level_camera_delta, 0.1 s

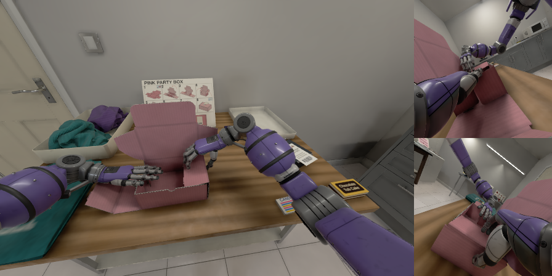R -32 384 354, -33 94 -5, -93 -33 -16, 58, tips 15 12 125, 21 84 125, 4 87 125, -12 86 121. L -244 451 294, 50 86 -7, -85 48 -22, 26, tips 51 -106 74, 26 -141 101, 5 -153 102, -18 -143 99. Base. Camera 463, 0 59 81, 100 0 0

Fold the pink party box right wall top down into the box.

R499508501502500487481t500504500i500494500m500496500r500500500 L499515497497500503502t500502503i501497496m500500500r499506506 B500500500
